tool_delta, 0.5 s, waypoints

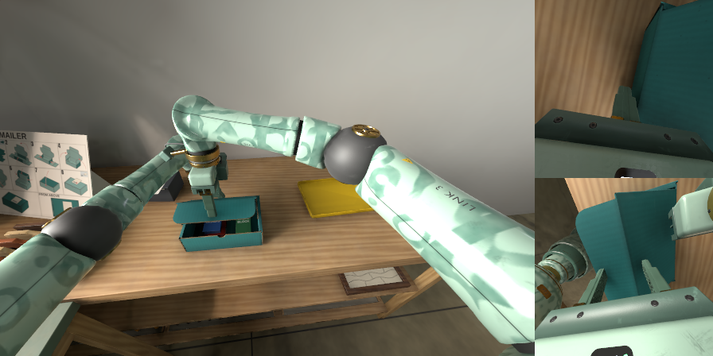R -136 337 317, 0 100 -7, -9 7 99, 62. L -167 456 458, 37 93 4, 10 0 -99, 0. Base. Head -10 39. Camera 517, 0 63 78, 100 0 0

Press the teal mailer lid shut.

R494505512488500499503 L500510499500500500501 B500500500
